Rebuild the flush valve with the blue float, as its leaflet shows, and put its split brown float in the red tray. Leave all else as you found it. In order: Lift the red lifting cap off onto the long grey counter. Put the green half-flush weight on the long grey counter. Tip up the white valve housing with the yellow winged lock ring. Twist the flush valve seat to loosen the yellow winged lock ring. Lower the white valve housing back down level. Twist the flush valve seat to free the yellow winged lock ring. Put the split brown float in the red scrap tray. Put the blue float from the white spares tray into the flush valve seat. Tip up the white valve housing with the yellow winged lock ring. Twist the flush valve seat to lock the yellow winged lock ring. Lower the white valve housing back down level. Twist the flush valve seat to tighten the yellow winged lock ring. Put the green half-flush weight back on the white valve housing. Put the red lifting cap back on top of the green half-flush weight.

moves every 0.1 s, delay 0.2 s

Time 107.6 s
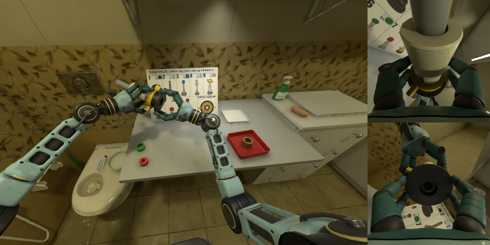C543 R481569360409474532538417540081t519451632i519549632m481549632r481451632e547615274 L466565366572510569523403490042t519531631i519472631m481457631r481544631e395581261 E489541

R501499499474493510500 L502498498
Li499527490m499541489r499458489
hold
R501499499494498503500
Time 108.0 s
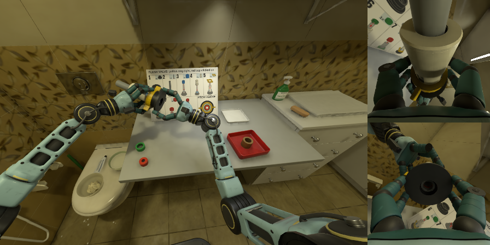C543 R481569360409474533542435564083t518450631i519549632m481549632r481451632e547615274 L466565366572510569523403490042t519531631i519472630m481458630r481545631e395581261 E489541

hold
hold
hold
Rt500507501i500491501m500490501r500509501
Rt500499500i500501500m500501500r500501500
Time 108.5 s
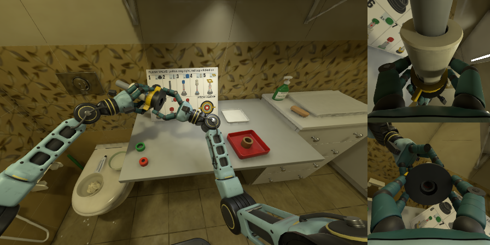C543 R481569360409473533542437565083t518450631i519549632m481549632r481450632e547615274 L466565366572510569523403491042t519531631i519473630m481458630r481545631e395581261 E489541

Rt500498500i500502500m500502500r500498500
Rt500497500i500503500m500504500r500496500
Rt500493500i500508500m500509500r500491500 Li499526490m499541490r499457488
Rt500492500i500508500m500509500r500490500
